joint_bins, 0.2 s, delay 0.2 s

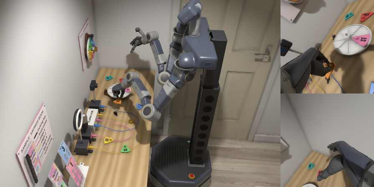R joints -56 48 61 134 121 84 -135, 435 -304 1105, 64 5 -77, 9 -100 0, 96, tips 15 -12 123, 21 106 124, 4 106 125, -13 107 122, -28 104 102. L joints 31 47 -83 98 23 -73 35, 493 31 892, 2 8 -100, -91 42 1, 0, tips 15 -37 125, 16 -58 126, 7 -45 63, -10 -43 56, -22 -42 51. Torso joints 621. Base. Camera 242 1578 2148, 5 -79 -62, -100 -7 1

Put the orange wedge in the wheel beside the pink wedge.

128 128 128 128 128 128 128 255 128 128 128 128 128 128 128 128 128 128 128 128 128 128 128 85 134 144 105 116 96 177 0 128 128 128 128 128 128 128 128 128 128 128 128 128 128 128 128 128 128 128
